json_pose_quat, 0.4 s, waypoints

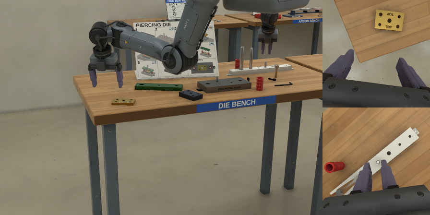R 362 -766 114, 20 -37 -91, -88 -48 0, 24. L 559 177 116, 11 -22 -97, -88 -48 1, 94. Base. Camera -628 1274 566, 61 -73 -32, -77 -64 -1
{"right": {"position": [0.362, -0.766, 0.114], "rotation": [0.110, 0.839, -0.500, 0.184], "gripper": 0.024}, "left": {"position": [0.559, 0.177, 0.116], "rotation": [0.069, 0.855, -0.504, 0.104], "gripper": 0.094}, "base": [0.000, 0.000, 0.000]}

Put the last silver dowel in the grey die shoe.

{"right": {"position": [0.371, -0.786, 0.045], "rotation": [0.112, 0.835, -0.505, 0.186]}}
